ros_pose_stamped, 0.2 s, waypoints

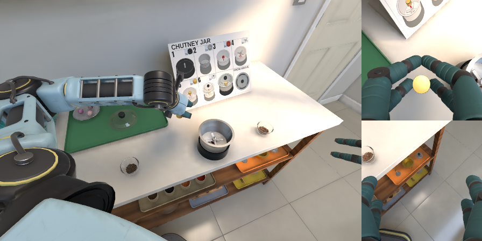R 539 -250 190, 63 11 -77, 17 -99 0, 112, tips 19 -66 131, 19 66 131, -19 66 131, -19 -66 131. L 472 266 144, 59 9 -80, 16 -99 0, 0, tips 19 6 131, 19 -7 131, -19 -19 131, -19 18 131. Base. Head 32 48. Camera 120 43 545, 56 36 -74, 54 -84 0
right_pose: {position: {x: 0.5388, y: -0.2504, z: 0.1905}, orientation: {x: -0.937, y: -0.080, z: -0.340, w: 0.028}}
right_gripper: {position: 0.1117}
right_thumb: {thumb_x: 0.0186, thumb_y: -0.0659, thumb_z: 0.1311}
right_index: {index_x: 0.0186, index_y: 0.0658, index_z: 0.1312}
right_middle: {middle_x: -0.0186, middle_y: 0.0658, middle_z: 0.1312}
right_ring: {ring_x: -0.0186, ring_y: -0.0658, ring_z: 0.1312}
left_pose: {position: {x: 0.4716, y: 0.2657, z: 0.1440}, orientation: {x: -0.946, y: -0.074, z: -0.313, w: 0.025}}
left_gripper: {position: 0.0000}
left_thumb: {thumb_x: 0.0187, thumb_y: 0.0060, thumb_z: 0.1307}
left_index: {index_x: 0.0186, index_y: -0.0071, index_z: 0.1306}
left_middle: {middle_x: -0.0186, middle_y: -0.0185, middle_z: 0.1309}
left_ring: {ring_x: -0.0186, ring_y: 0.0178, ring_z: 0.1309}
base: {forward: 0.0000, left: 0.0000, turn_left: 0.000}
head: {pan: 0.566, tilt: 0.838}

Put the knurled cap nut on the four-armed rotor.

right_pose: {position: {x: 0.5387, y: -0.2502, z: 0.1907}, orientation: {x: -0.936, y: -0.080, z: -0.340, w: 0.029}}
right_thumb: {thumb_x: 0.0186, thumb_y: -0.0658, thumb_z: 0.1312}
right_index: {index_x: 0.0186, index_y: 0.0657, index_z: 0.1312}
right_middle: {middle_x: -0.0186, middle_y: 0.0657, middle_z: 0.1312}
right_ring: {ring_x: -0.0186, ring_y: -0.0657, ring_z: 0.1312}
left_pose: {position: {x: 0.4747, y: 0.1762, z: 0.1384}, orientation: {x: -0.948, y: -0.047, z: -0.315, w: 0.012}}
left_thumb: {thumb_x: 0.0187, thumb_y: 0.0033, thumb_z: 0.1300}
left_index: {index_x: 0.0186, index_y: -0.0039, index_z: 0.1292}
left_middle: {middle_x: -0.0186, middle_y: -0.0130, middle_z: 0.1294}
left_ring: {ring_x: -0.0186, ring_y: 0.0129, ring_z: 0.1294}
base: {forward: -0.0002, left: 0.0005, turn_left: -0.001}
head: {pan: 0.563, tilt: 0.836}
